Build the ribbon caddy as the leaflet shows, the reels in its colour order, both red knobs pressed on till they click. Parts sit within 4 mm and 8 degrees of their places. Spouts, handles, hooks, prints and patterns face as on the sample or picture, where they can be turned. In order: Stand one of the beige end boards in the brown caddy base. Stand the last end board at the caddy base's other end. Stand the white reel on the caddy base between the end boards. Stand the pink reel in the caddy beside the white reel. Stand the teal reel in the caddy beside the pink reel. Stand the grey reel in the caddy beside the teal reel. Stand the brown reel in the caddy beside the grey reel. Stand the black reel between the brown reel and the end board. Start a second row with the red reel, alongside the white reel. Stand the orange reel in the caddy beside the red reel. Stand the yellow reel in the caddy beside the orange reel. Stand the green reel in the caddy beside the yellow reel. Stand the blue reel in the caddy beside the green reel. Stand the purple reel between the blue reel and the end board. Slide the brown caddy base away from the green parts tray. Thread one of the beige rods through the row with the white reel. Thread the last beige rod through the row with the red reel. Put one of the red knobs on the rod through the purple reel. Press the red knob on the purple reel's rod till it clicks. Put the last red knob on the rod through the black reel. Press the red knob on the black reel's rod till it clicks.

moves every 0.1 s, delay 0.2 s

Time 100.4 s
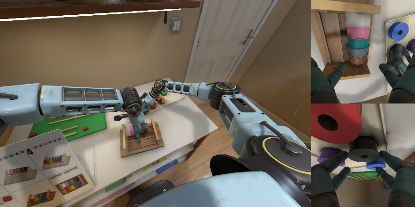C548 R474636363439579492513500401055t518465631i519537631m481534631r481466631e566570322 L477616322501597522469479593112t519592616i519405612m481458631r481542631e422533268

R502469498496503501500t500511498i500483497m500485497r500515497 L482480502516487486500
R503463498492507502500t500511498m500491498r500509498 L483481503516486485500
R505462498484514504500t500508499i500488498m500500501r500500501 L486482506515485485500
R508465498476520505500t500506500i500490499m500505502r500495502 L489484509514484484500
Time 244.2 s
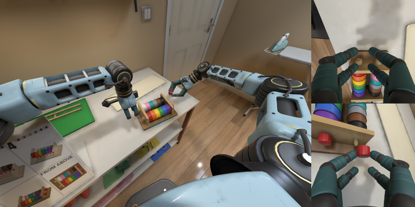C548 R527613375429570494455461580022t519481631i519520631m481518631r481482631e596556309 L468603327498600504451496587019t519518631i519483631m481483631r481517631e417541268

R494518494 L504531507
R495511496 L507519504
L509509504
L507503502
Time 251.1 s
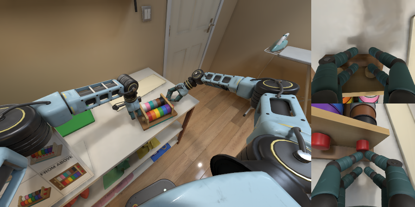C548 R522622372430571494455463581001t517493630i519510631m481509631r481491631e595559311 L469620337496600506450493587019t519518631i519483631m481483631r481517631e426551273

R488501494t503494503i500498500
R490501495500500501500t503493503 L508500501
R492501496t504493503 L504500500r500502501
R494501497t504492503i500498499 L501499498
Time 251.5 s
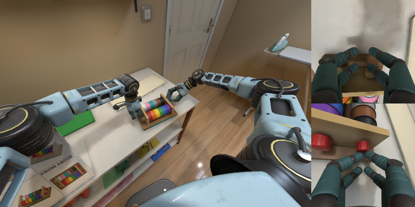C548 R522622372430572494455463581001t516493630i519511631m481509631r481491631e595559311 L469620337495600506449493586019t519518631i519483631m481483631r481517631e427551273

R496501498i500498499 L499499497
R497501498t505492503 L498498496
Rt505492503 L498499497500502500500
R497500497i500501500
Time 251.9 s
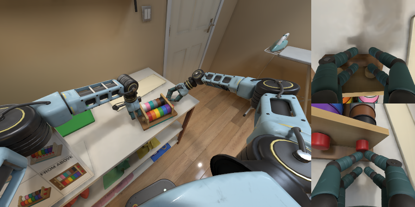C548 R522622372430571494455462581001t517492630i519509631m481509631r481491631e595559310 L469620337496600506450493586019t519518631i519483631m481483631r481517631e426551273

Rt503492503 L500499498
hold
hold
hold
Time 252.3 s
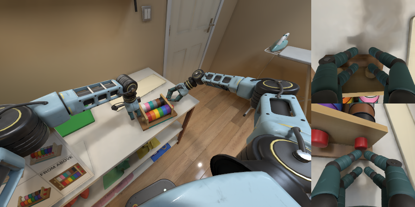C548 R523622372430571494455462581003t521490631i519509631m481509631r481491631e595559310 L468620336496600506451493587019t519518631i519483631m481483631r481518631e425551272

hold
R498500496t501483500i500511500m500512500r500488500 L499499498
R499500495500501500500t500478500i500513500m500514500r500486500 L498499496
Rt500477499 L497500496
Rt498495499 L496500496500501500500r500500499
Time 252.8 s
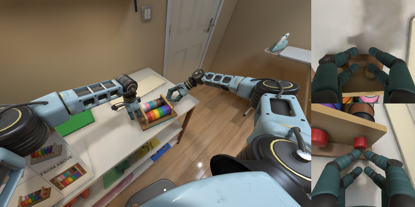C548 R523622372430571494455462581007t521487632i519511631m481511631r481489631e595559310 L468620336496600506451493587019t519518631i519483631m481483631r481518631e425550272

R500499498t498506499
Rt498509500
R497500497 Lr500499500
R495499496t499503500
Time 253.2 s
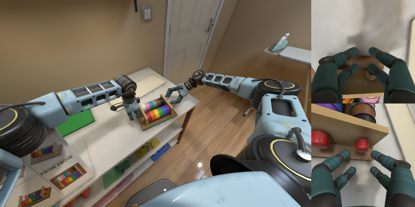C548 R523623371430571495456462581036t520470631i519522631m481523631r481477631e596559310 L467620335496600506452493587019t519518631i519483631m481483631r481518631e424550272

R493499495
R493499495
R493500495
R494500496
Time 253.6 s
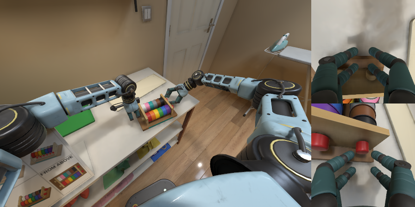C548 R521623370430571495456462581030t519476631i519523631m481523631r481477631e596559310 L467620335496600506452493588019t519518631i519483631m481483631r481517631e423550272

hold
hold
R499499498
hold
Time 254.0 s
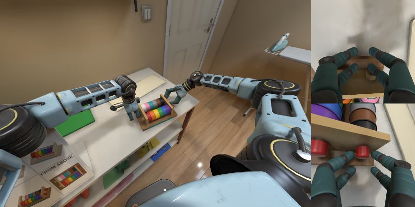C548 R519623369430571495456462581030t518477631i519523631m481523631r481477631e596559310 L467620335496600506452493588019t519518631i519483631m481483631r481517631e423550272

hold
Rt500505500i500496500m500495500r500505500
Rt500504499i500495499m500495499r500505499
Rt500504500i500496500m500496500r500504500
Rt500504499i500495499m500495499r500505499
Rt500507498i500491497m500491497r500509497
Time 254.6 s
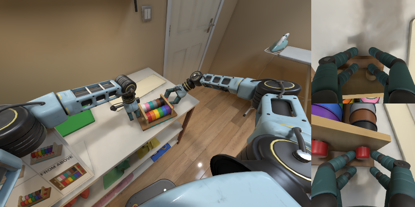C548 R519623369430571495456462581024t518480631i519520631m481520631r481480631e596559310 L467620335496600506452493588019t519518631i519483631m481483631r481517631e423550272

Rt500508497i500488496m500489496r500511496
Rt500506498i500490497m500493498r500508498
R500499499r500503499
R502499500t500504499i500493498m500501501r500499501
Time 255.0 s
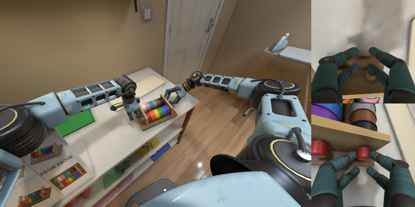C548 R519623369430571495456462581020t518482630i519518630m481513629r481487629e596559310 L467620335496600506452493588019t519518631i519483631m481483631r481517631e423550272

R503499500t500503500i500495499m500504502r500496502
R503499501t500502500i500496499m500505502r500495502
R504499501i500496499
R504499501t500502499i500497499m500504501r500496501 L500499499
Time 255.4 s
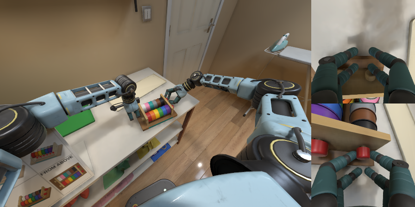C548 R520623370430571494456462581020t519482631i519519631m481511629r481490629e596559310 L467620335496600506452493588019t519518631i519483631m481483631r481517631e424550272

hold
Rt500501500i500498500m500503501r500497501
hold
hold
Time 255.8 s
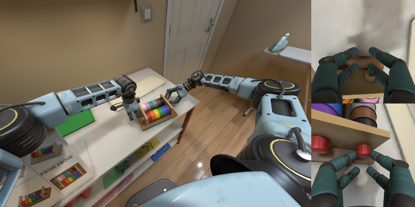C548 R521623370430571494456462581021t519481631i519519631m481515630r481485630e596559310 L467620335496600506452493588019t519518631i519483631m481483631r481517631e424550272

Ri500499500 L495494496t500511499i500488500m500488500r500512500
Rt500500499i500500499m500499500r500501500 L490488494t500523499i500476500m500476500r500524500
Rt500498500i500502500m500501500r500499500 L489479494t500523500i500475500m500476500r500524500
R501499499t500496500i500504500m500504500r500496500 L492472495t500516500
R507498502t500489500i500510500m500511500r500488500 L494468494i500491500
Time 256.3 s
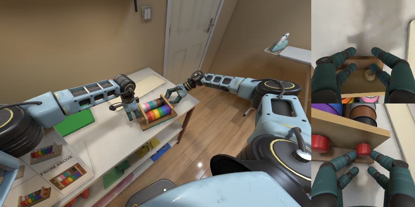C548 R521623370430571494456462581022t519481631i519520631m481517631r481484631e596559310 L466618335496600506452493588036t519527631i519475631m481474631r481526631e422549271

R513495506t500479500i500521500m500523500r500477500 L494468492500501500500
R514484506t500480500i500520500m500522500r500477500 L491469489m500498500r500502500
R512471506m500517500 L489471485
R515461506 L488473482
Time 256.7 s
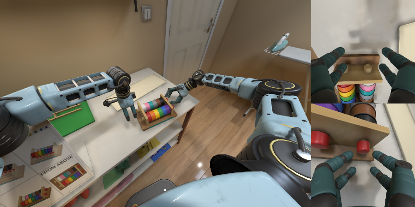C548 R523623371430571494456462581041t519471631i519528631m481526631r481474631e596559310 L463608333497600506452493588069t519543631i519457631m481458631r481542631e418544269

R520459508500500499500r500496500 L488473481
R525465510m500502500 L488474481
R526473512 L488474482
R523481510 L489478484
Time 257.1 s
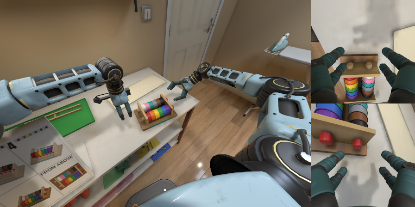C548 R529611374430571495456462581069t519457631i519542631m481542631r481458631e598556308 L460598328497600507453492588070t519543631i519457631m481457631r481543631e412539265

R517487506 L491483487
R509492503 L495489492
hold
L499498498
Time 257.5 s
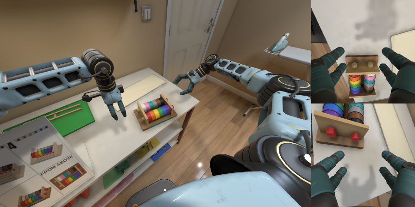C548 R537604378430571494456463582069t519457631i519543631m481543631r481457631e598554308 L456591322497600507453492588070t519543631i519457631m481457631r481543631e407535261

hold
hold
hold
R500499498
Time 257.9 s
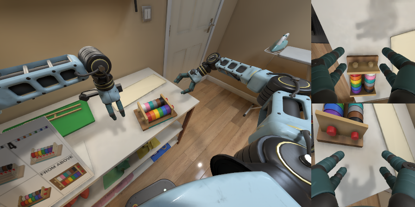C548 R538603379430571494456463582069t519457631i519543631m481543631r481457631e598554308 L456589322497600506453493588070t519543631i519457631m481457631r481543631e407534260

hold
hold
hold
hold
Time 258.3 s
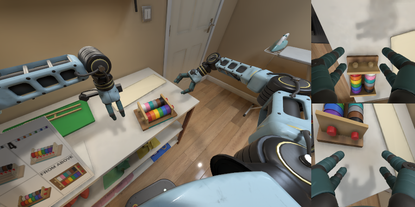C548 R538603379430571494456463582069t519457631i519543631m481543631r481457631e598554308 L456589322497600506453493588070t519543631i519457631m481457631r481543631e407534260

hold
hold
hold
hold
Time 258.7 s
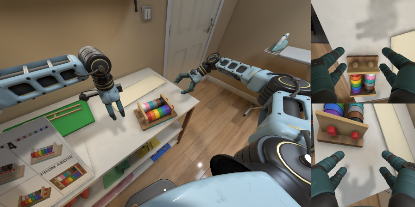C548 R538603379430571494456463582069t519457631i519543631m481543631r481457631e598554308 L456589322497600506453493588070t519543631i519457631m481457631r481543631e407534260

done
